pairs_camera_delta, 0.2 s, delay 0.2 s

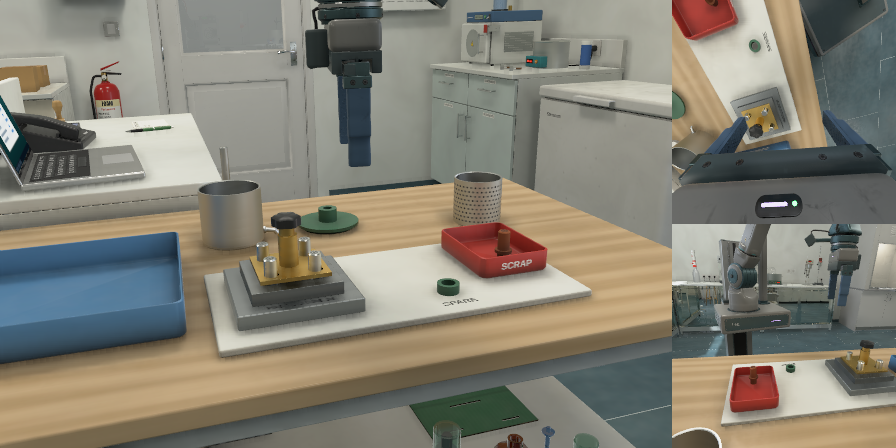R 18 -85 634, 3 95 31, 6 31 -95, 110. Base. Camera 333, -3 -95 -31

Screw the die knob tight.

done
